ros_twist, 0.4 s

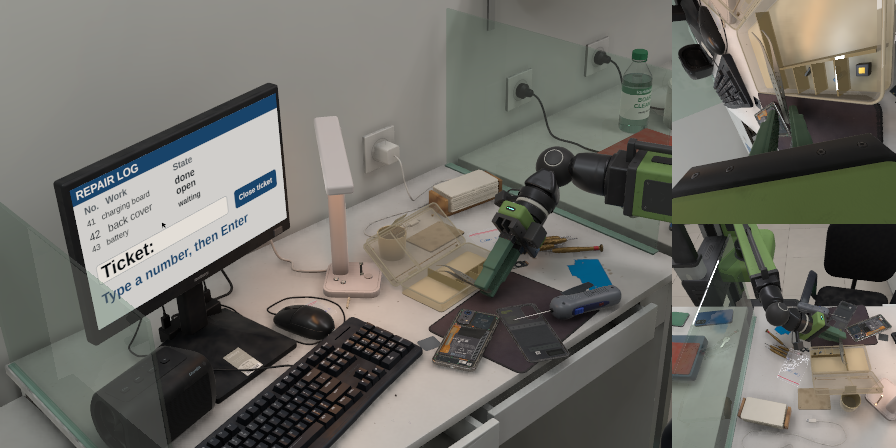R 448 -477 30, 81 9 -58, -59 0 -81, 18. Camera 1571 524 1010, -54 -68 -49, -76 65 -5

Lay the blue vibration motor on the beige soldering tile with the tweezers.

twist: {linear: {x: 0.000, y: 0.000, z: 0.000}, angular: {x: 0.00, y: 0.00, z: 0.00}}
gripper: {position: 0.013}
